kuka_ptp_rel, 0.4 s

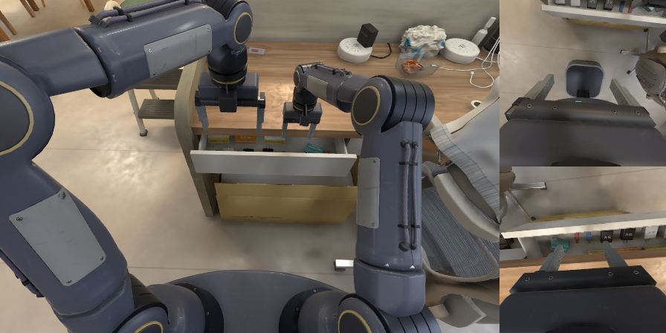R joints -10 60 -6 59 -16 64 15, 621 -140 191, -1 0 -100, 0 100 0, 76. L joints -30 26 1 84 -18 81 36, 442 54 415, 0 0 -100, 0 -100 0, 110. Torso joints 442. Camera 45 2 829, 57 2 -82, 3 -100 0

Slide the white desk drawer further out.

R: PTP_REL {A1 1.32, A2 10.30, A3 -0.15, A4 -6.65, A5 0.08, A6 -3.74, A7 0.52}
L: PTP_REL {A1 -0.02, A2 -0.05, A3 0.01, A4 0.06, A5 -0.01, A6 -0.01, A7 0.03}
